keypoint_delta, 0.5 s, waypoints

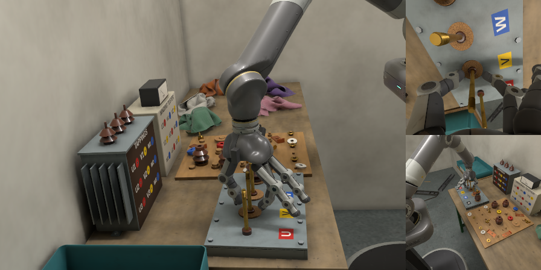R 61 504 876, -1 100 -1, 85 0 -52, 39, tips 0 -32 176, 30 123 158, 0 30 178, -30 120 160. Camera 573, -4 35 94, 99 10 0

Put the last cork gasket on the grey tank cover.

R490383597511501518493500482t500498500i500502498m500502500r500504496
